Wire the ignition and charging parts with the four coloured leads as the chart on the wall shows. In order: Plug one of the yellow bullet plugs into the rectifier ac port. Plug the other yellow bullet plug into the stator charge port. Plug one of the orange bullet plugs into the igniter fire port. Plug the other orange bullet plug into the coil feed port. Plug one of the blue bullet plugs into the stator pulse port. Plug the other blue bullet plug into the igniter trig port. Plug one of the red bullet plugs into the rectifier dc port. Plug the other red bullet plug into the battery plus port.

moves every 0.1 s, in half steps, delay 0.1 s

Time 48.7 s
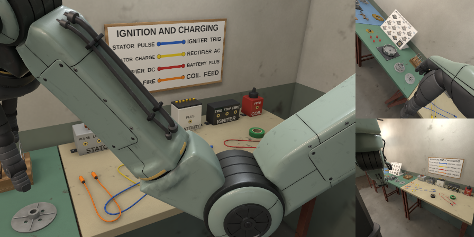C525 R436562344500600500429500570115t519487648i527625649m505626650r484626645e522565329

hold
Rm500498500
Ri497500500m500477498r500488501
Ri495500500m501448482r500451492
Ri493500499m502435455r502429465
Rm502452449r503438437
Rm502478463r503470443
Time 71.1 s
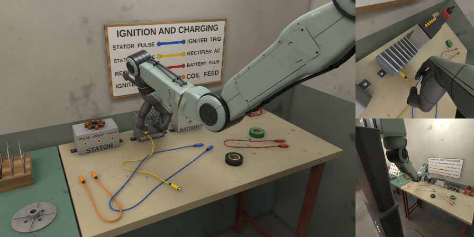C525 R477624485474592471576537553012t523535628i524579630m508553587r487549577e530574420

R514494460509438496500
R514498462509438498500
R513500466508438500500
R513500468508440500500
R511500467508440500500
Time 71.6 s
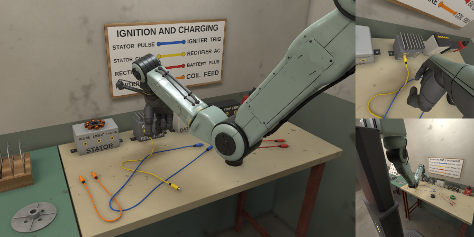C525 R482622474495595471533529590012t523535628i524579631m508553589r487549580e539586407

R511500467508438502500
R511500467507438504500
R513502468507438505500
R513502468507438505500
R511500465507440505500
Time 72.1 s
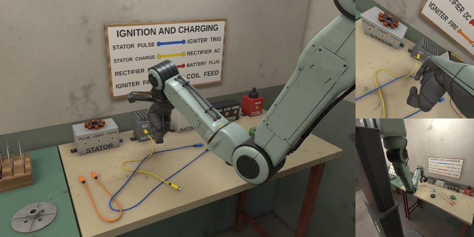C525 R486622465508598480476521595012t523535628i524579631m508553589r487549580e551594396

R511500467507440507500
R513502468504440509500
R513502468502440509500
R511500467502438509500
R511500467502438509500
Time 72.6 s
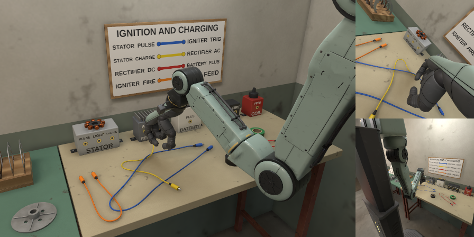C525 R489622457510599492426513566012t523535628i524579631m508553589r487549580e562598388

R511502465500440508500
R511502464498440510500
R512506462498440510500
R515514458496440507500
R515520454496438507500
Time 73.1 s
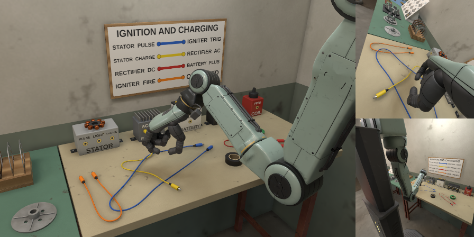C525 R492623447504600498401504514012t523535628i524579631m508553589r487549580e567599385

R515524454495442507500
R515528456493448505500
R511526467495458503500
R506522479495470503500
R504514489496484501500
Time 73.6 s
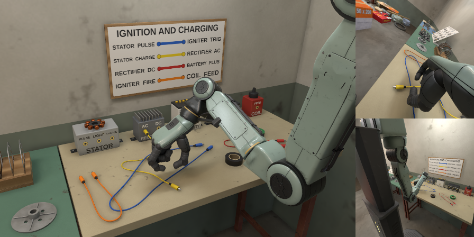C525 R496629435499600496407498463012t523535628i524579631m508553589r487549580e568599386

R503508496498494500500
hold
hold
hold
R500502498500498500500
R501506496500494500500
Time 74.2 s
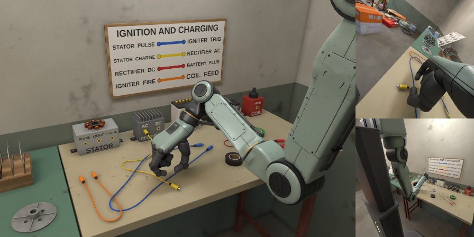C525 R496631434499600494410496456012t523535628i524579631m508553589r487549580e567599386

R504512493500490500500
R508518491500484500500
R509526487500480500500
R509530487500480500500
R506530491500486500500
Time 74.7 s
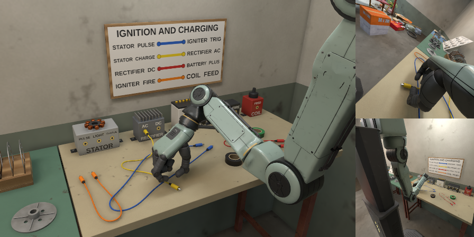C525 R498635432499600494416496446012t523535628i524579631m508553589r487549580e567599386

R503526495500492500500
R502518498
R502512500
R500506500
R500504500
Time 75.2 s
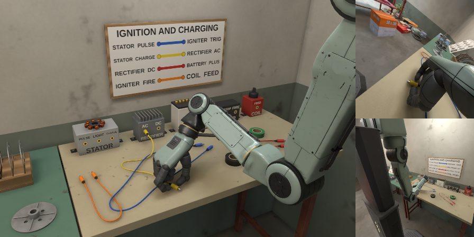C525 R499642430500600494421496439012t523535628i524579631m508553589r487549580e567599386

hold
R500502500
Rt499500501
hold
Ri500498500
Rt500504500i500495500
hold
Ri500495500
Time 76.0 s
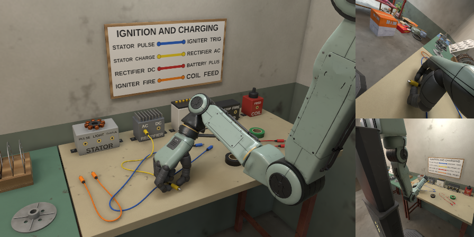C525 R499642430500600494420496439009t522536628i524576631m508553589r487549580e567599386

Ri501495500
Ri501495500
Rt500502500i501495500
Ri500495500
Rt500503500i500495500
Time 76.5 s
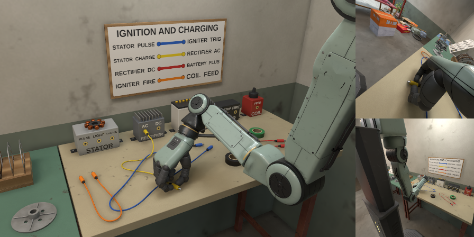C525 R499642430500600494421496439002t522539628i525569630m508553589r487549580e567599386

Rt500503499i500496498r500500499
Rt502514493i503488492m500500497r500500497
Rt503523487i505480486m500500496r500500496
Rt503525485i504478484
Rt503525486i503477484m500500496r500500497
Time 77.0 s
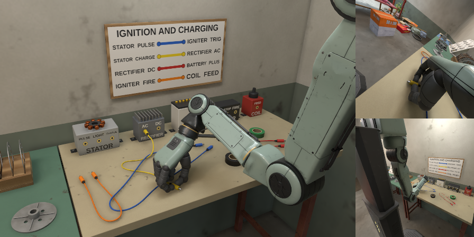C525 R499642430500600494420496439000t523543627i526566630m508553586r487549577e567599386

Ri505477484m500500496r500500497
Rr500500497
Rm500500496r500500497
Ri505476483m500500496r500501497
R500498500
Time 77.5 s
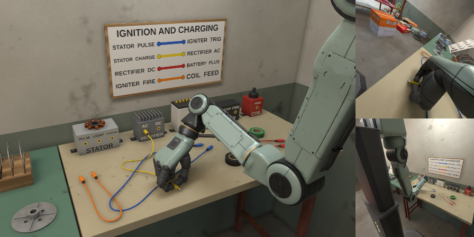C525 R499642430500600494420496439000t522543627i525567630m508553581r487549572e567599386

R500496500m500500497r500501497
R498486502
R497474504500502498500m500501498r500501497
R491460506501510496500
R484450511501520496500
